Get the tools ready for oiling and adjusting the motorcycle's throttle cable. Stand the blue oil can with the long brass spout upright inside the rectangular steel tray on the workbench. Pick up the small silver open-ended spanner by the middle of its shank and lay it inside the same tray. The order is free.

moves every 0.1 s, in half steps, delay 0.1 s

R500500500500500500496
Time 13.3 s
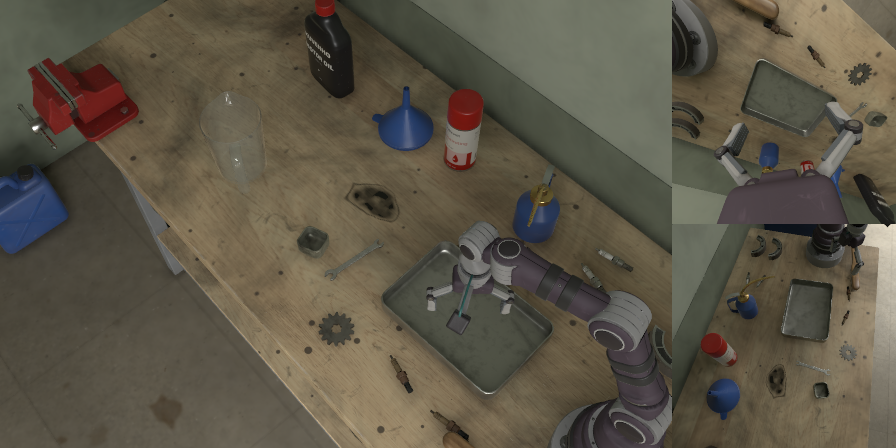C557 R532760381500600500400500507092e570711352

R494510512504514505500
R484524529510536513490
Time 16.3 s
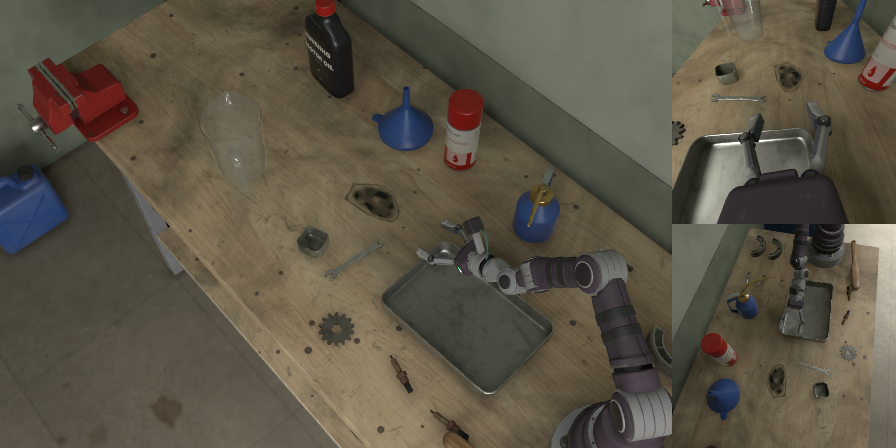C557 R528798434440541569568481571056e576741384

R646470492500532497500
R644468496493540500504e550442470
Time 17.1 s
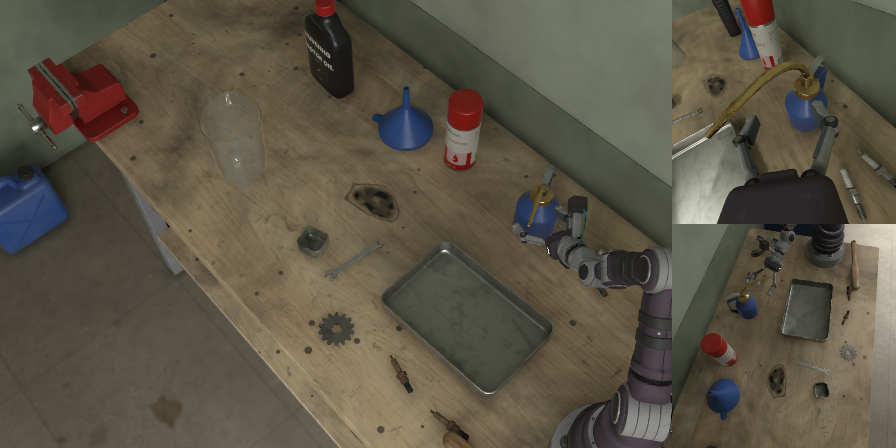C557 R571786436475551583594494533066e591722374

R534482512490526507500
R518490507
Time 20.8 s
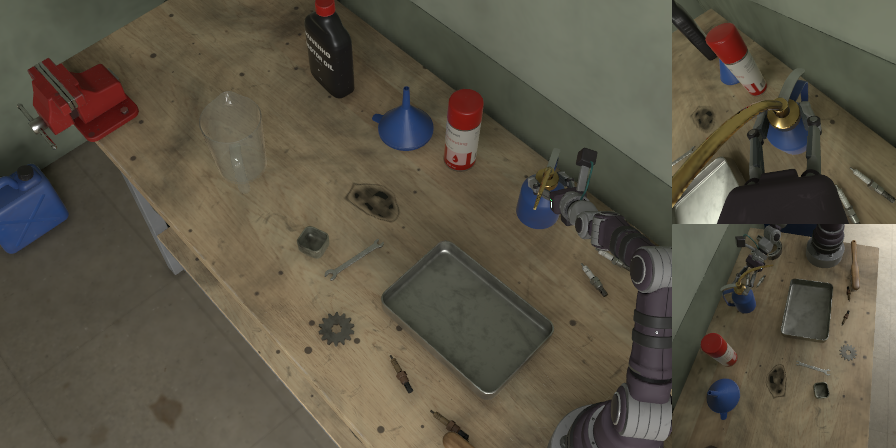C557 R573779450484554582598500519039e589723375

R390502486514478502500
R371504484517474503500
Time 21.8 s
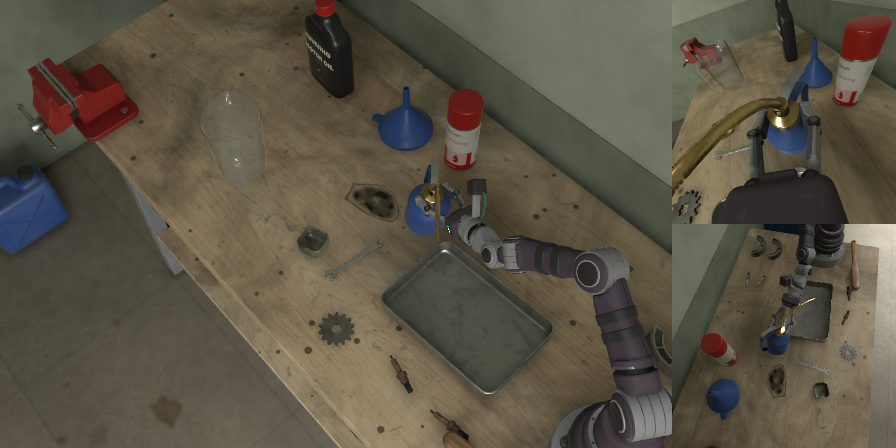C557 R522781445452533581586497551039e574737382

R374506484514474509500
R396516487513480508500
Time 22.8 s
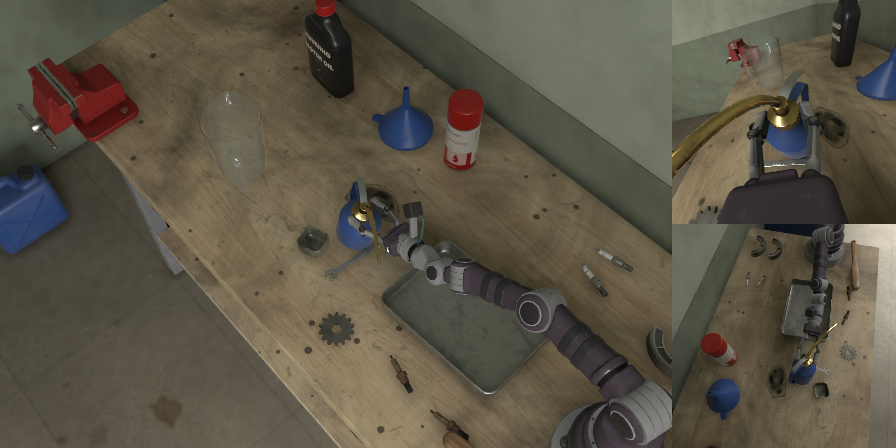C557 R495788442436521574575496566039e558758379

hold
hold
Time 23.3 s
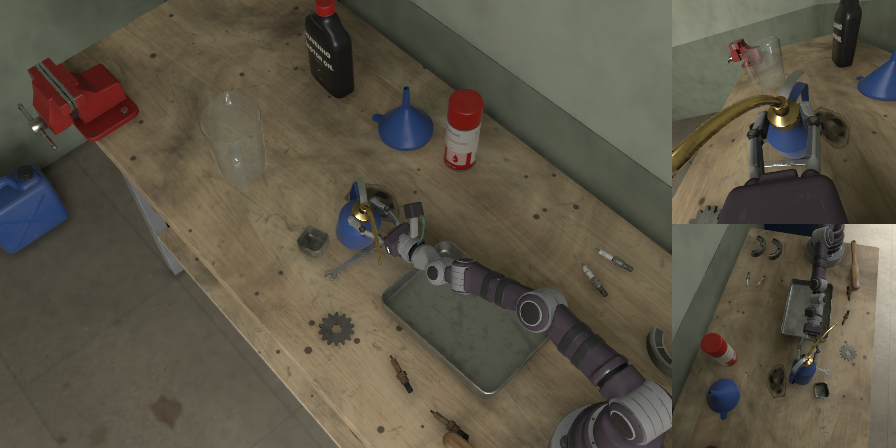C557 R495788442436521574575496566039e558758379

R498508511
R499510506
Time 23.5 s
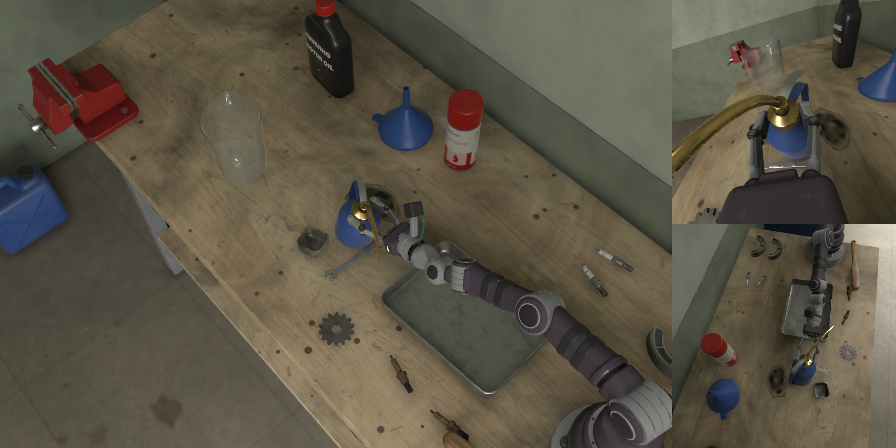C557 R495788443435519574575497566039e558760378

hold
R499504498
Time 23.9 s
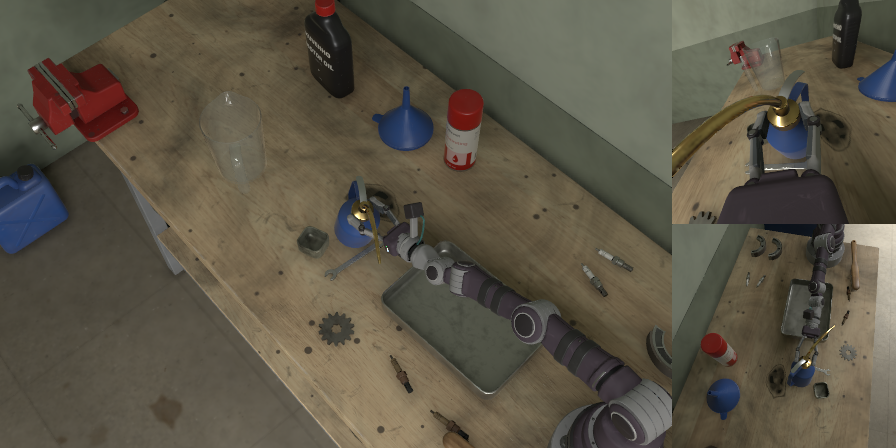C557 R495789443435519574575497566039e557764377

R500498470504502492500
R502498459504502489500
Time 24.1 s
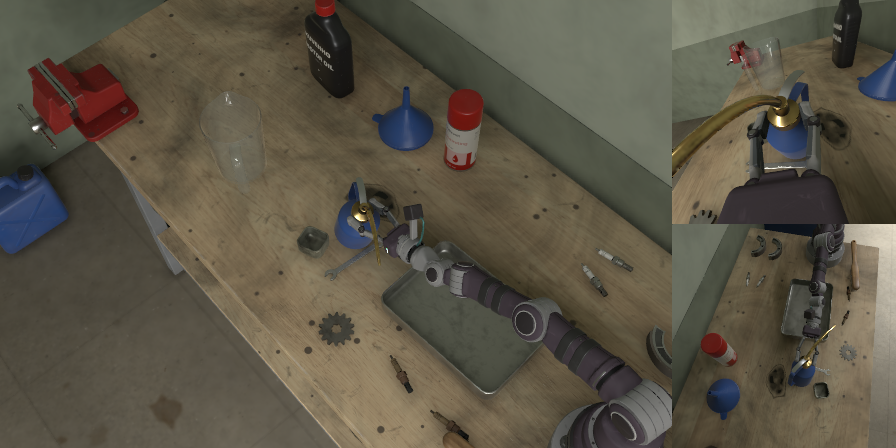C557 R495790443435519574575496566039e557762377

R503498450505502486500
R502498449503500488500
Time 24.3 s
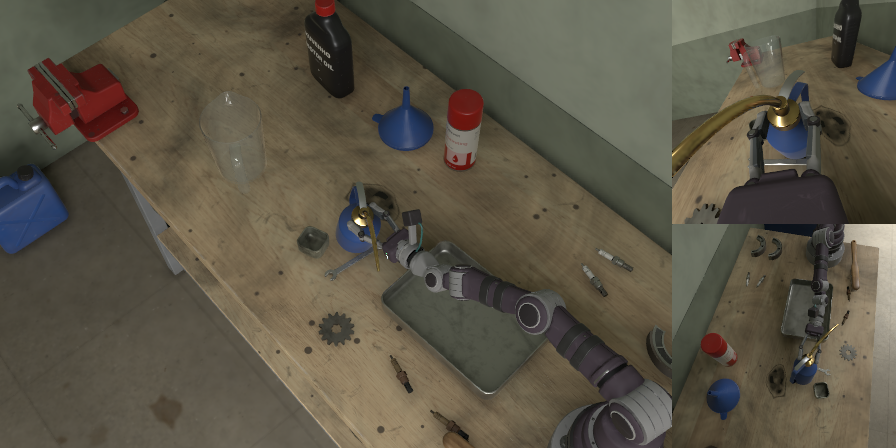C557 R495790439437520575575493566039e558758379

R502498456502500489500
R501496464500500490500
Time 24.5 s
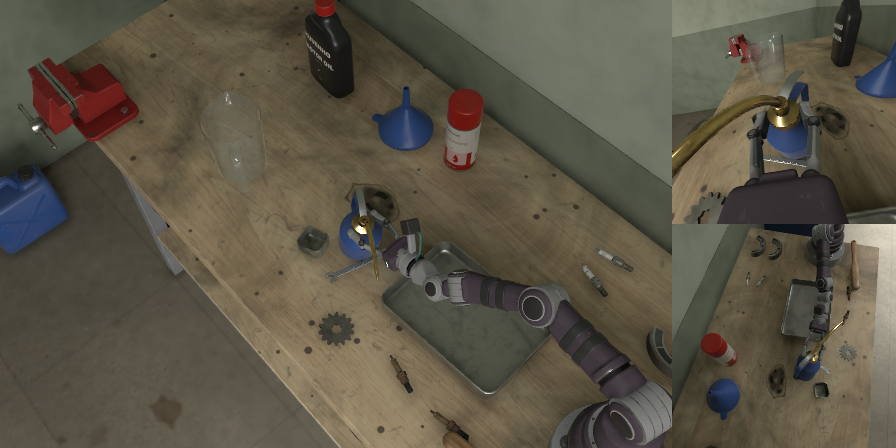C557 R495790436437521575575490565039e559753379

R503478478
R507460490495498496500e512452499
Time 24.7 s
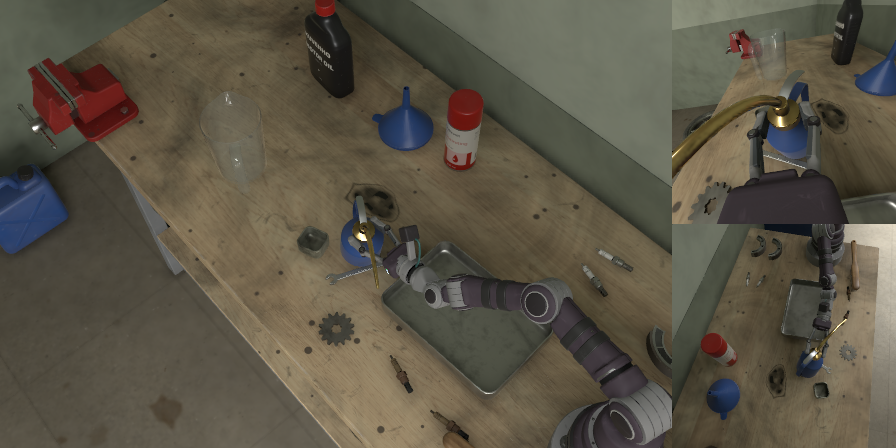C557 R495789432438523575575487565039e559751379

R518454501485494496500
R529460509475490493500
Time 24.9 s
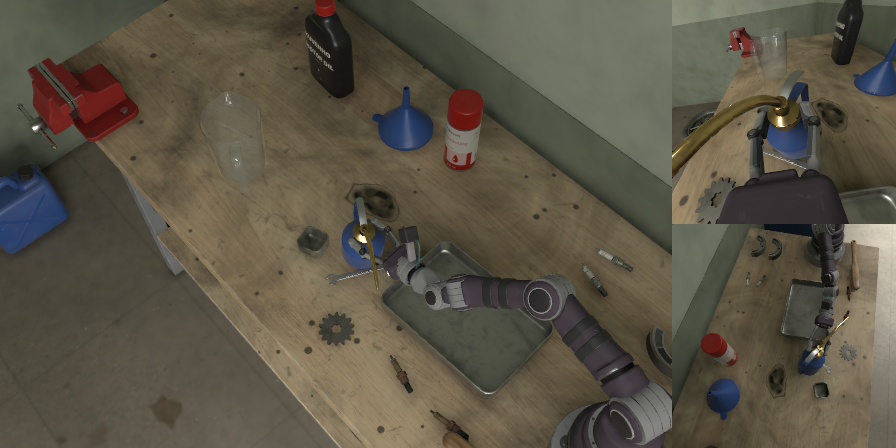C557 R495787431438525575574487566039e560748379

R537468513470488493500
R538472511468488491500
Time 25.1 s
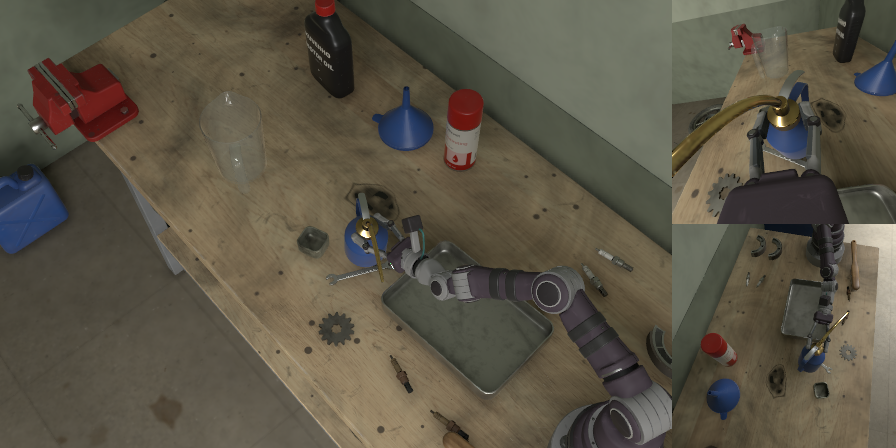C557 R497783431437531571573490568039e563742380

R532478509474490492500
R525484507481492494500
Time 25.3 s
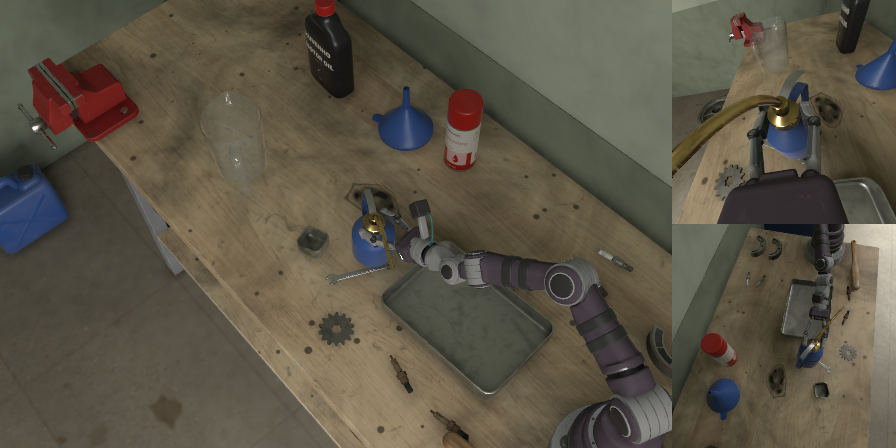C557 R500782432436537567571494571039e567739380

R515490504
hold
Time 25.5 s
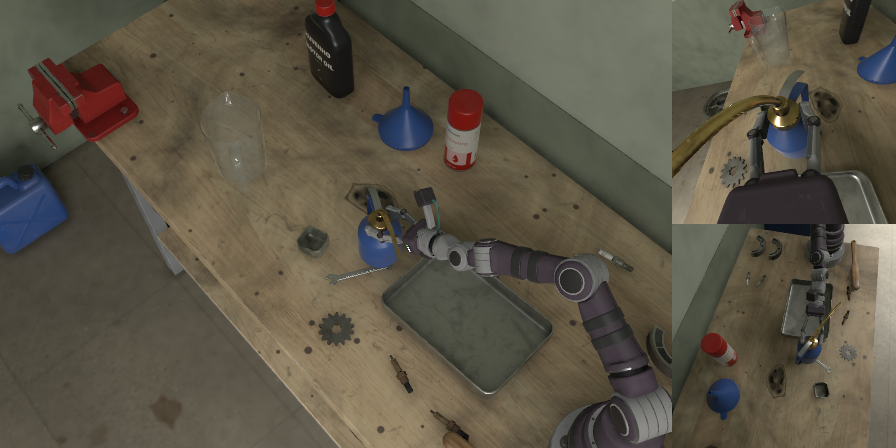C557 R502780432435543562568498573039e569736380

hold
hold
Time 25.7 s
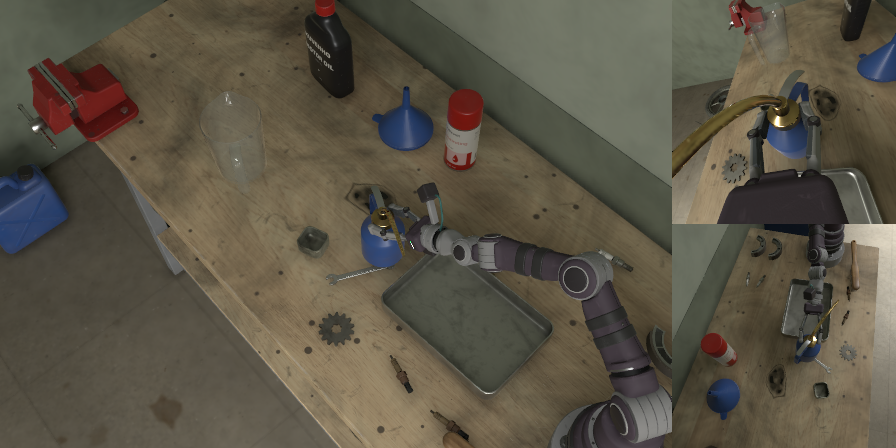C557 R504779433434545560567500574039e570736380

hold
R517498493500490500500
R535498484500482500500
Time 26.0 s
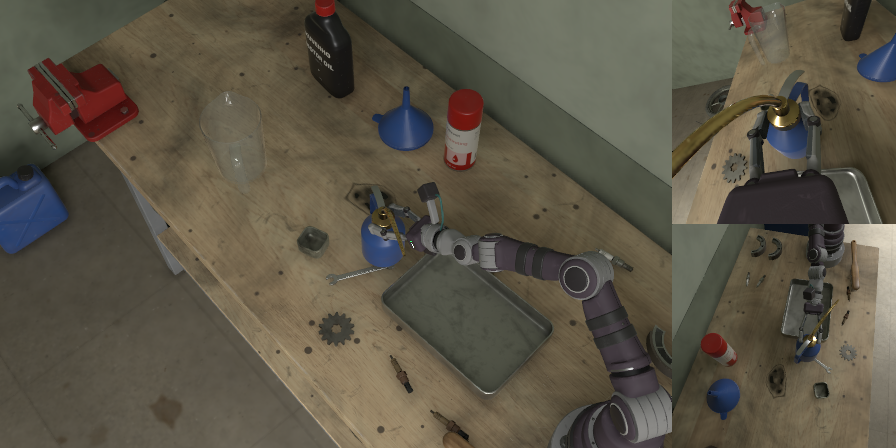C557 R504779433434545560567500574039e570736380

R560500473499470498500
R578502465499460498500
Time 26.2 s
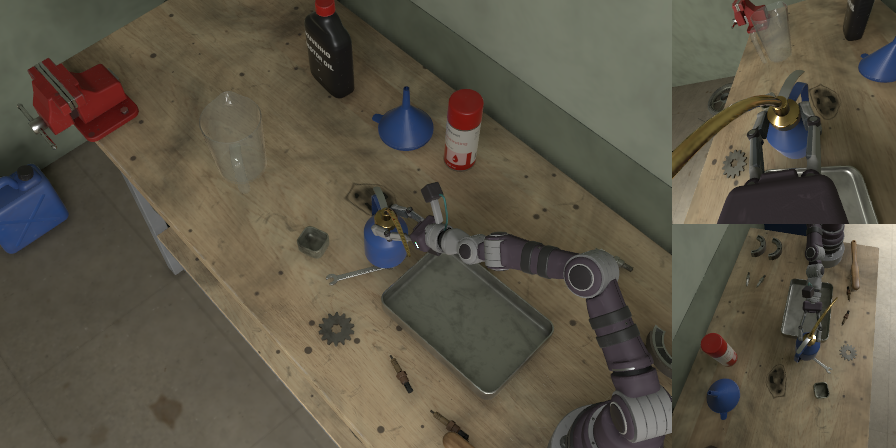C557 R506779432432546557564500577039e573734381

R591502458499454498500
R596500454500450500500
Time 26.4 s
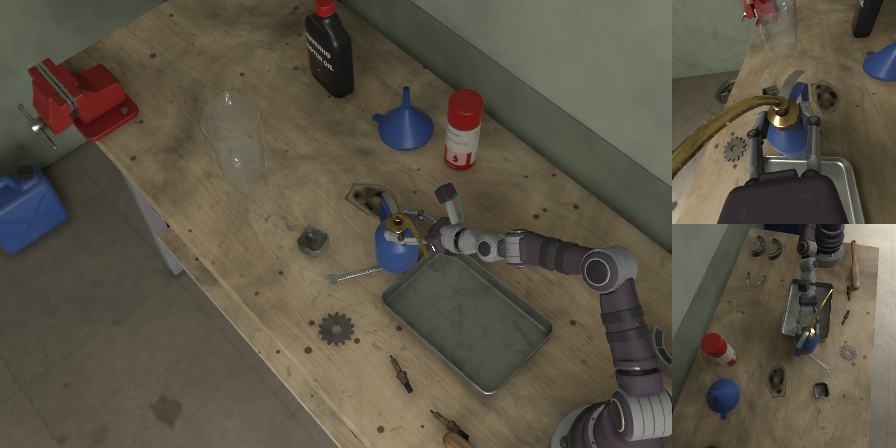C557 R510779430428546552559500581039e579732381

R596498454501450502500
R593500454501452502500
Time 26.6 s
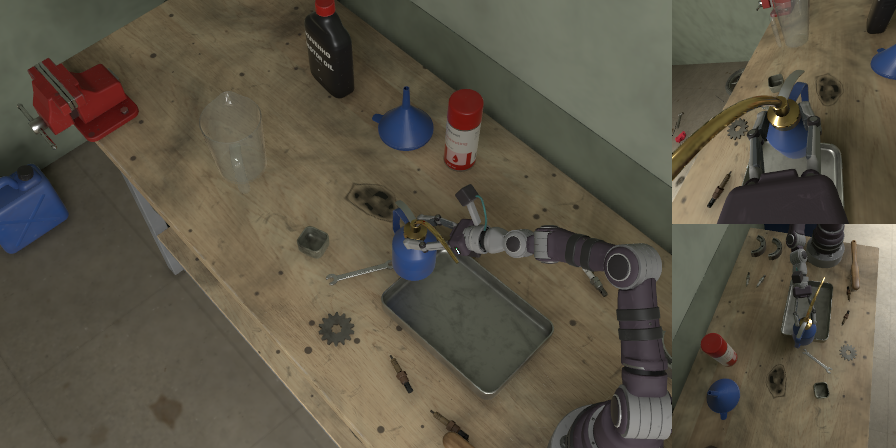C557 R519779425421547539544500590039e586730381

R582510459501458502500
R569522466501464502500
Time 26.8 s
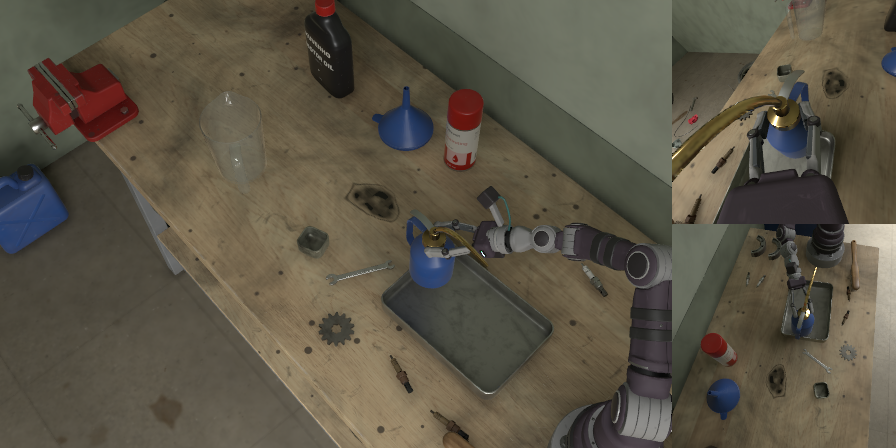C557 R527779422416546528532500595039e592730380

R548540477500474500500
R529552486500484500500
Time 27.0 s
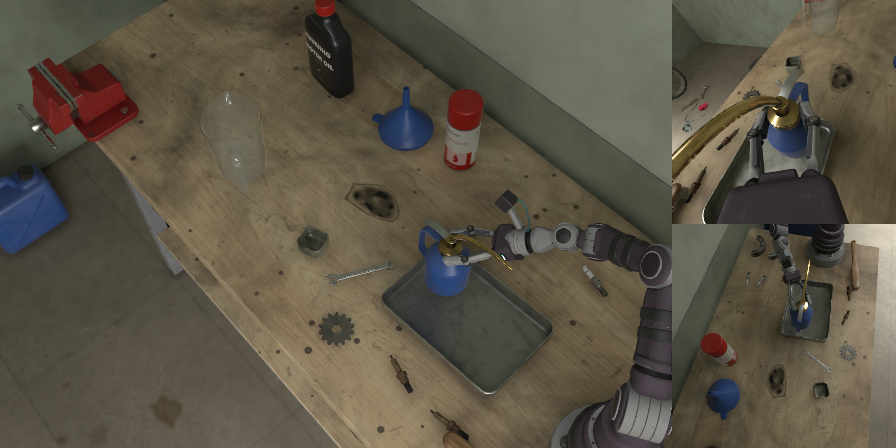C557 R533780419413546519521500598039e596731380

R514552492
R506544495500496500527
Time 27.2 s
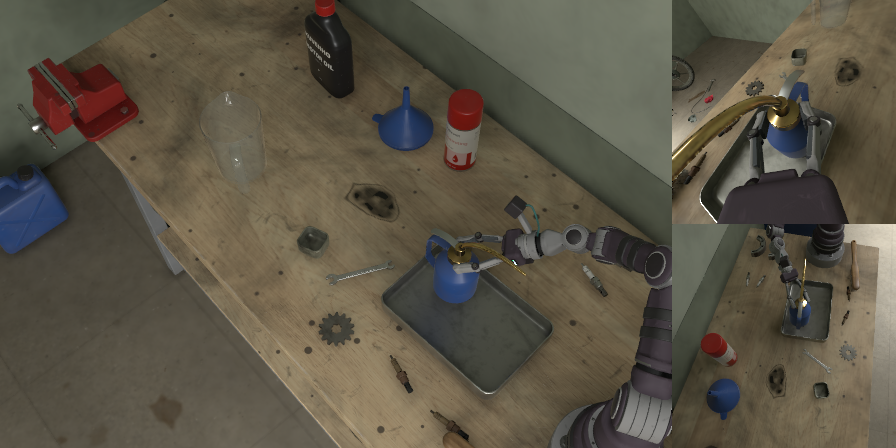C557 R536784417412546514516499599039e598734381

R503528498
hold
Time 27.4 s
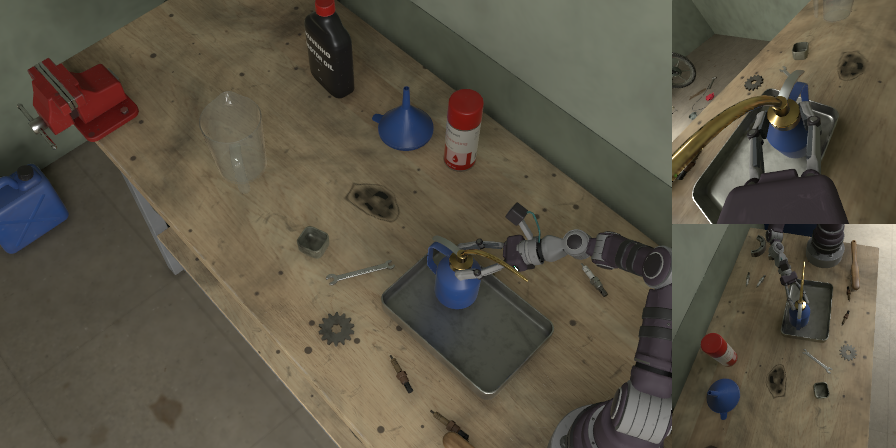C557 R537788417412546513515499599039e598737382

hold
hold
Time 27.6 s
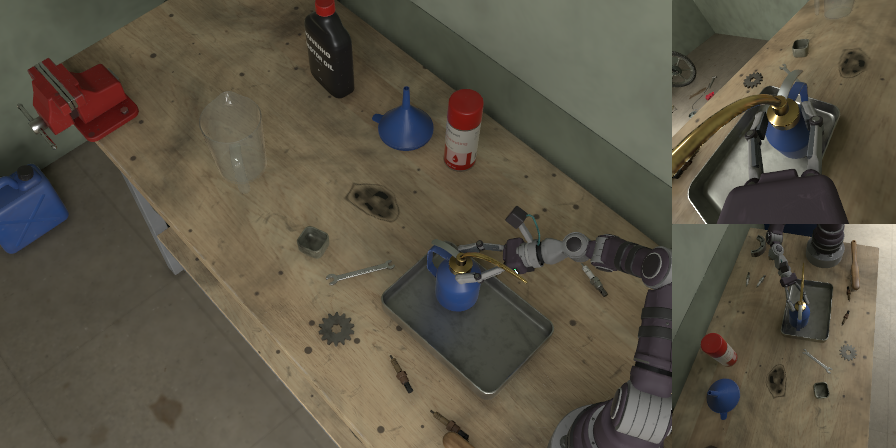C557 R537790417412546513514499599047e598738382

R500502500
hold
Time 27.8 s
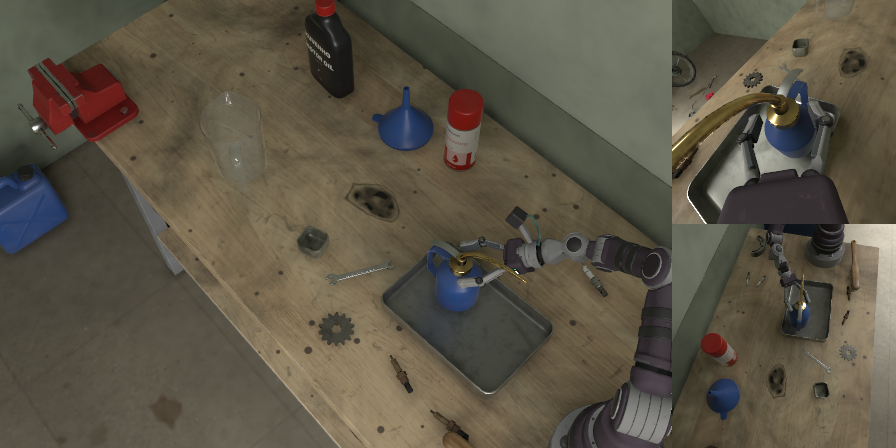C557 R537790417412546513514499599063e598738382

hold
hold
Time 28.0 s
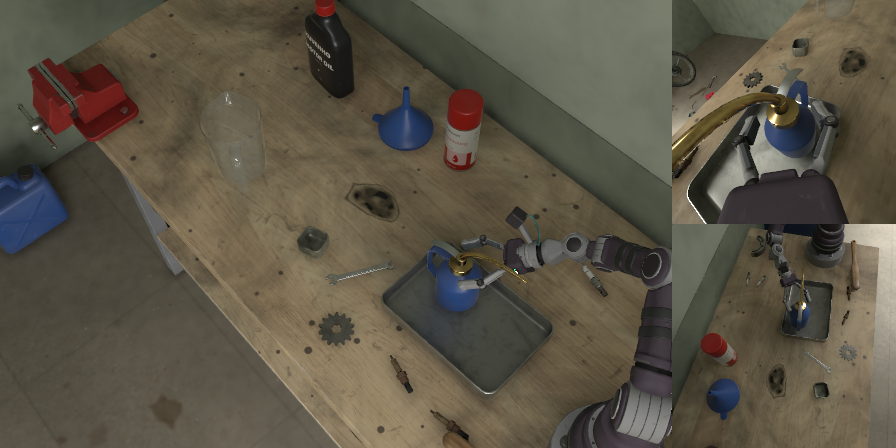C557 R537790417412546513514499599066e598738383

hold
R526490501500492493500
R548480507499484486500
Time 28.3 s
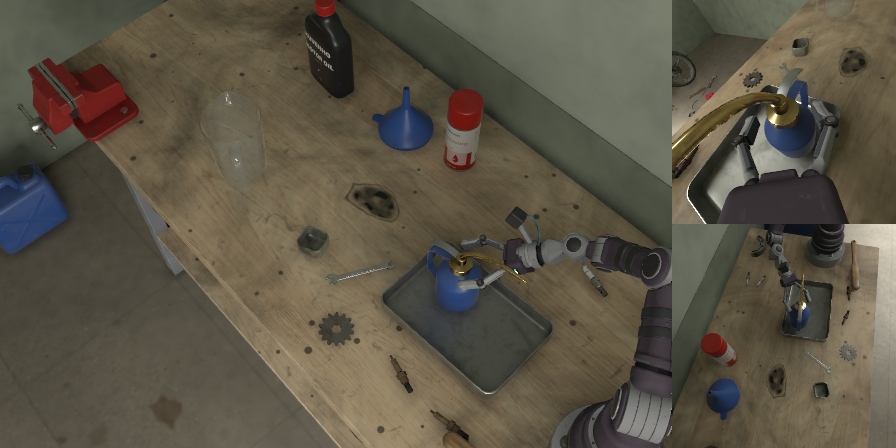C557 R537790417412546513514499599066e598738383

R563458531501478472500
R557440557501480457496
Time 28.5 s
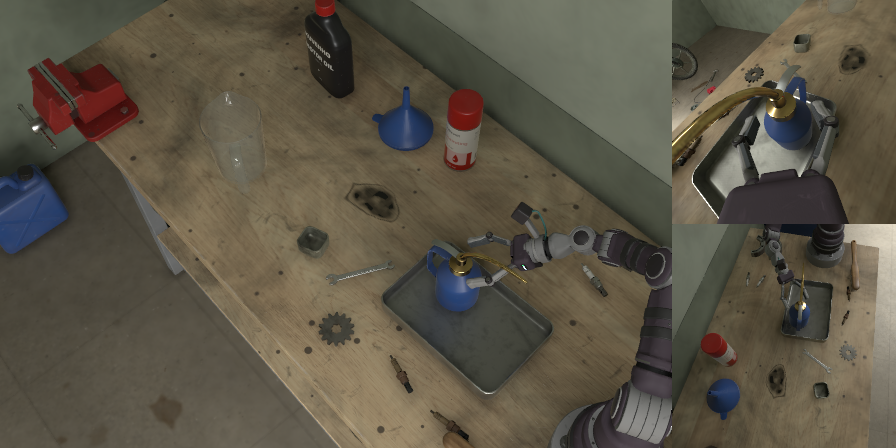C557 R541788417414550508509499600066e599737382

R524430579499494451500
R483430587498510450494
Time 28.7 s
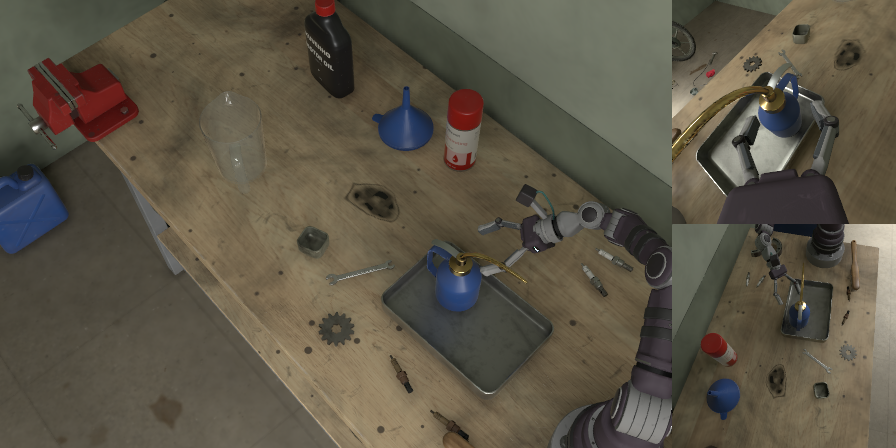C557 R546784422420560503503498600066e599736381

R432444566496534458500
R392462535496556468500
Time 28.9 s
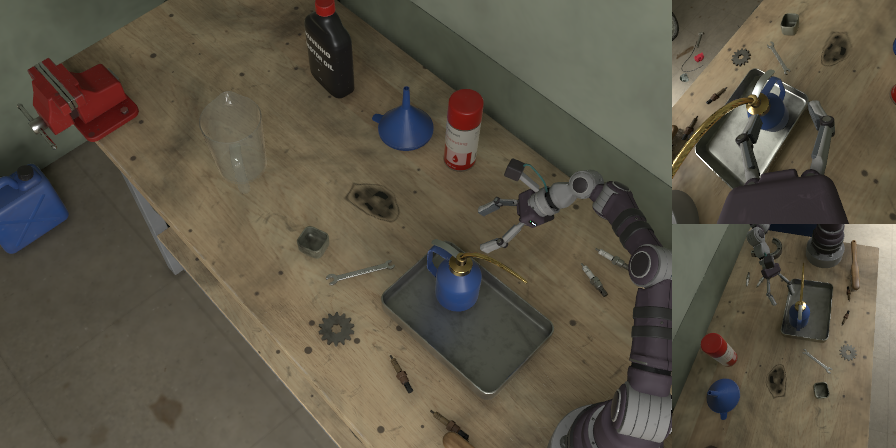C557 R545778429430571505505498600060e594736383

R370488502499570478500
R363508479502574486496
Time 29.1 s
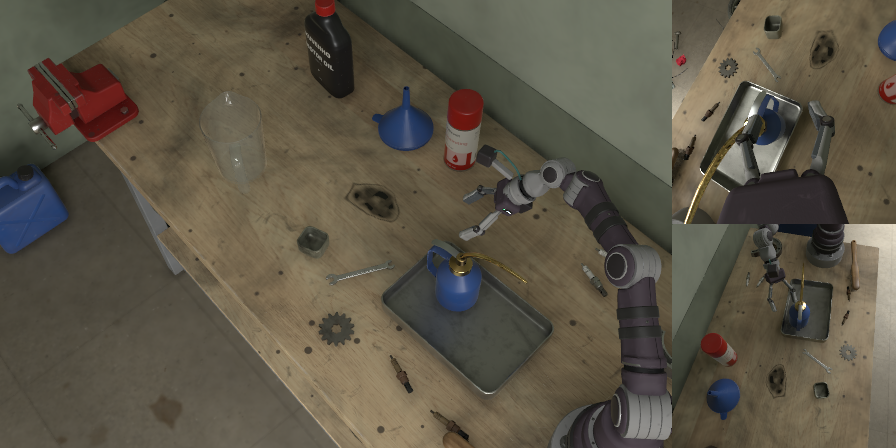C557 R535776432438578514521499598060e585735383

R367532469505570496500
R372554468509562506497
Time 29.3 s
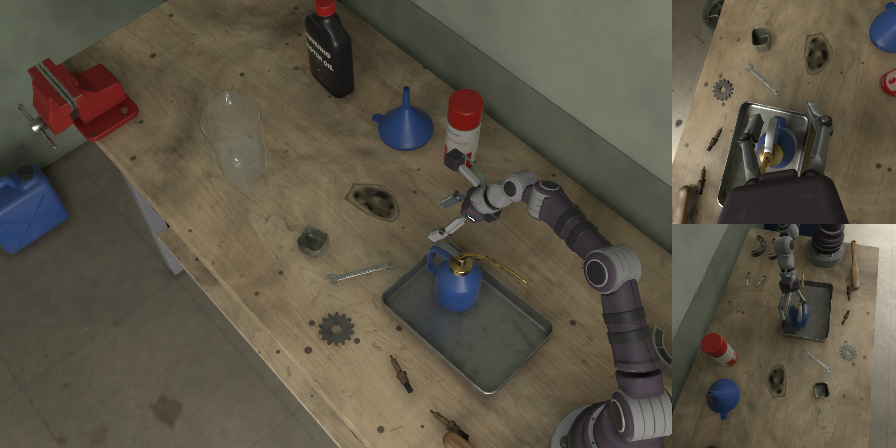C557 R524777430446580525540498591056e577730380

R381576474514548515500
R390594479518534524500
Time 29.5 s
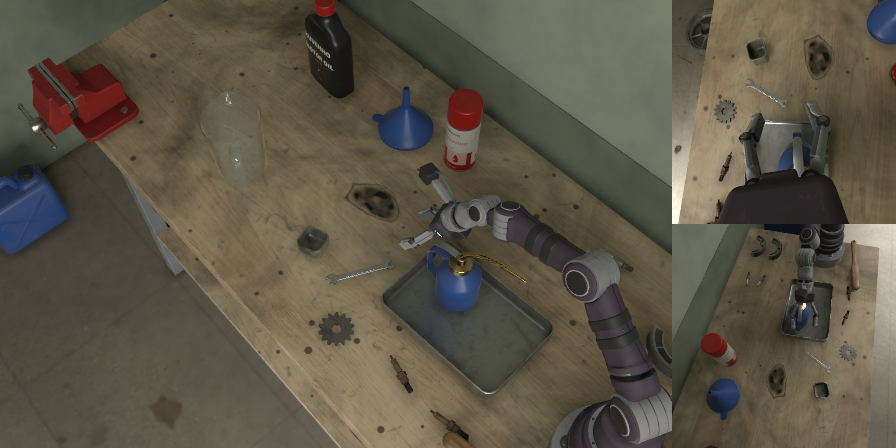C557 R516780428449579533552498585054e570730377

R405602486519520529500
R421602491520510530500
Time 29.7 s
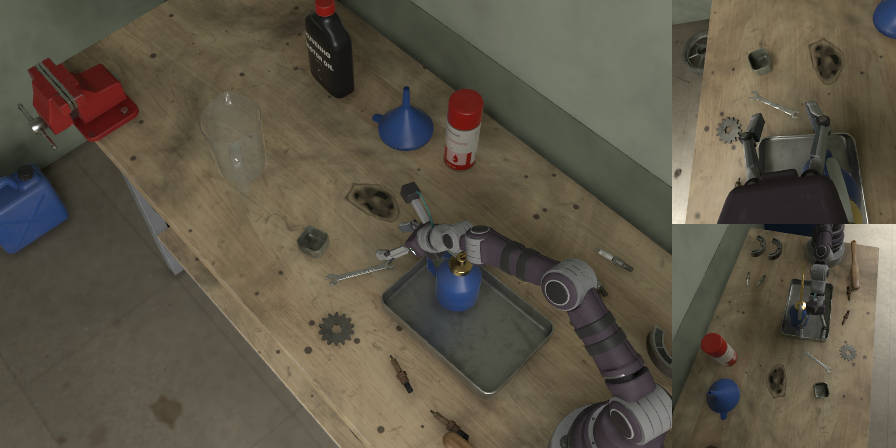C557 R507787427449575542562497579054e563734376

R442586496517504527500
R460566497513502520500
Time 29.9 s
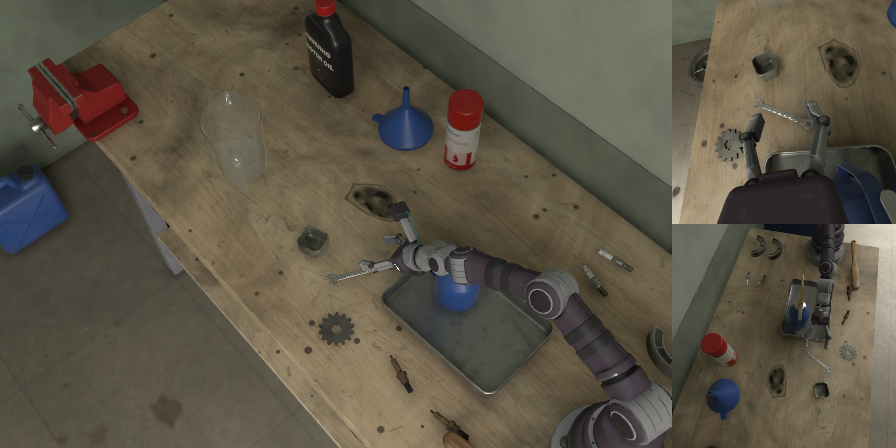C557 R498797426444566549565499576054e559741377

R476542498510500513500
hold
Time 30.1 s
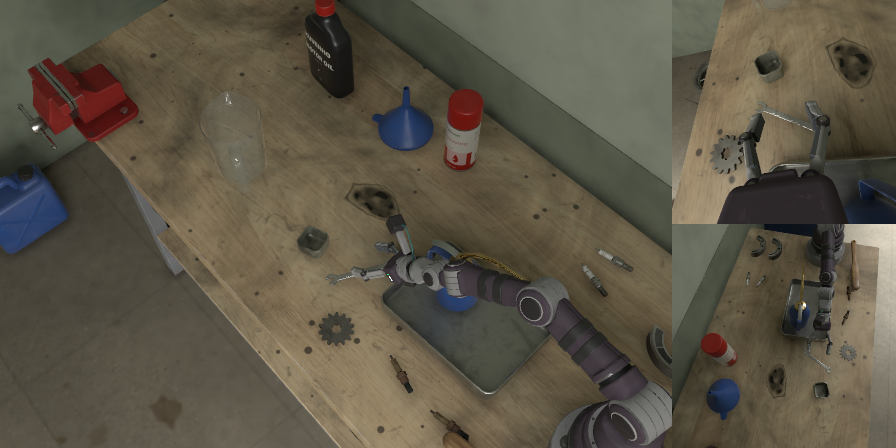C557 R495802426441561552566500575054e557748377

hold
hold
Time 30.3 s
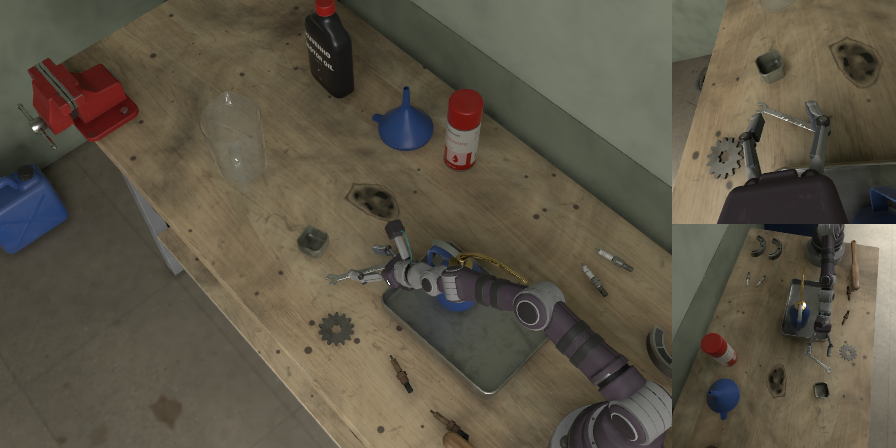C557 R495804426440560553566500575054e556751377

R500502500
hold
R500510500
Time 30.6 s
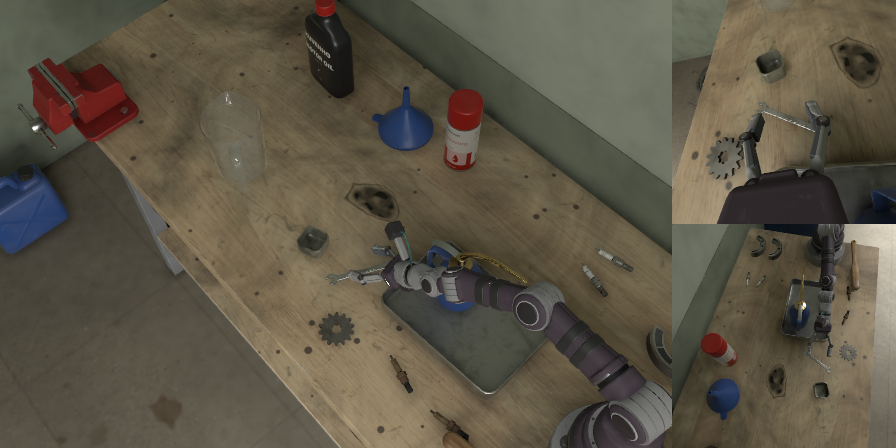C557 R494804426439559553566500576054e556751377

R498532501502496503500
R495552504502494503500
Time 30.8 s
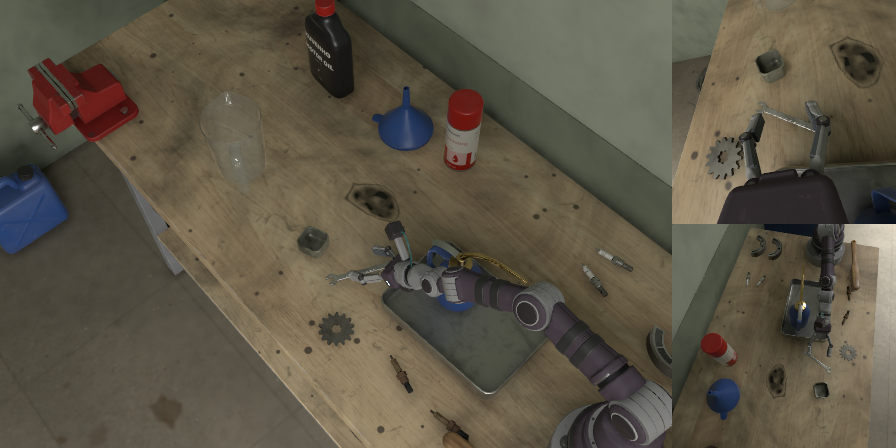C557 R495804426439559553566500576054e556751377

R494556505502496503497
R494548505
